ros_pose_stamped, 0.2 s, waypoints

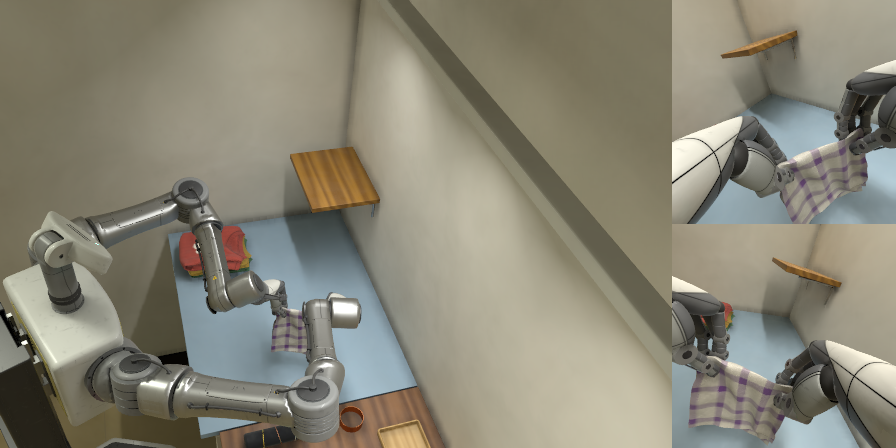R 640 -200 997, -18 23 -96, 80 59 -1, 0, tips 18 46 132, 28 60 135, 6 62 136, -11 55 131. L 568 -111 998, 17 -25 -96, -75 -66 4, 0, tips 18 -48 133, 18 -62 136, 6 -57 134, -11 -54 132. Base. Camera -132 -1042 2435, 50 54 -68, 77 -63 7
right_pose: {position: {x: 0.6399, y: -0.2000, z: 0.9967}, orientation: {x: -0.446, y: -0.883, z: -0.063, w: 0.134}}
right_gripper: {position: 0.0000}
right_thumb: {thumb_x: 0.0180, thumb_y: 0.0464, thumb_z: 0.1324}
right_index: {index_x: 0.0278, index_y: 0.0598, index_z: 0.1349}
right_middle: {middle_x: 0.0057, middle_y: 0.0620, middle_z: 0.1359}
right_ring: {ring_x: -0.0113, ring_y: 0.0551, ring_z: 0.1312}
left_pose: {position: {x: 0.5682, y: -0.1108, z: 0.9981}, orientation: {x: 0.903, y: -0.403, z: 0.127, w: 0.080}}
left_gripper: {position: 0.0000}
left_thumb: {thumb_x: 0.0182, thumb_y: -0.0477, thumb_z: 0.1328}
left_index: {index_x: 0.0183, index_y: -0.0623, index_z: 0.1361}
left_middle: {middle_x: 0.0059, middle_y: -0.0574, middle_z: 0.1338}
left_ring: {ring_x: -0.0112, ring_y: -0.0537, ring_z: 0.1316}
base: {forward: 0.0000, left: 0.0000, turn_left: 0.000}

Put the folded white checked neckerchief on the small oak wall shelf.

right_pose: {position: {x: 0.6471, y: -0.1879, z: 1.0103}, orientation: {x: -0.460, y: -0.875, z: -0.074, w: 0.131}}
right_thumb: {thumb_x: 0.0209, thumb_y: 0.0728, thumb_z: 0.1192}
right_index: {index_x: 0.0221, index_y: 0.0423, index_z: 0.1269}
right_middle: {middle_x: 0.0055, middle_y: 0.0506, middle_z: 0.1307}
left_pose: {position: {x: 0.5784, y: -0.0966, z: 1.0108}, orientation: {x: 0.893, y: -0.424, z: 0.130, w: 0.075}}
left_thumb: {thumb_x: 0.0211, thumb_y: -0.0753, thumb_z: 0.1186}
left_index: {index_x: 0.0212, index_y: -0.0397, index_z: 0.1266}
left_middle: {middle_x: 0.0060, middle_y: -0.0511, middle_z: 0.1305}
left_ring: {ring_x: -0.0113, ring_y: -0.0536, ring_z: 0.1316}
